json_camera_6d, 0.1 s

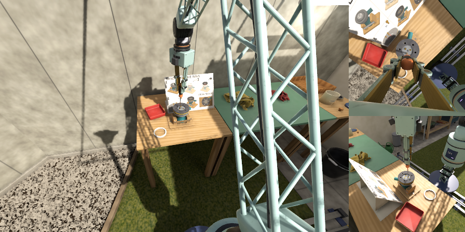R 40 -181 898, 0 74 67, 70 48 -53, 31. Base. Camera 778, 0 -74 -67
{"arm": {"position": [0.040, -0.181, 0.898], "rotation": [0.718, -0.465, 0.518, 0.696, 0.481, -0.533], "gripper": 0.031}, "base": [0.000, 0.000, 0.000]}

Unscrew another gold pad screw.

{"arm": {"position": [0.039, -0.179, 0.899], "rotation": [0.428, -0.604, 0.672, 0.904, 0.287, -0.318], "gripper": 0.022}, "base": [0.000, 0.000, 0.000]}
